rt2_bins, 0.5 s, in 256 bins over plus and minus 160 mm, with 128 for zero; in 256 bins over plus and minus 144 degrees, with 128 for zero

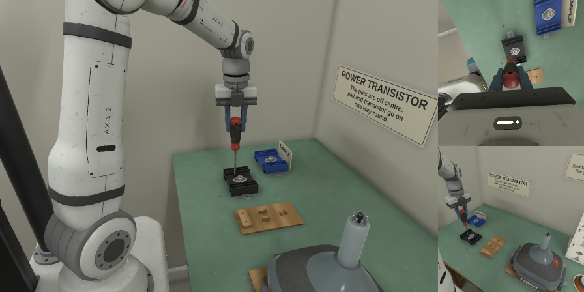R 408 301 962, 0 -1 -100, 98 -21 0, 31. Camera 189 -386 1285, 21 86 -47, 97 -24 -1

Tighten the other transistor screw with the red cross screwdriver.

0 127 127 128 128 128 183 205
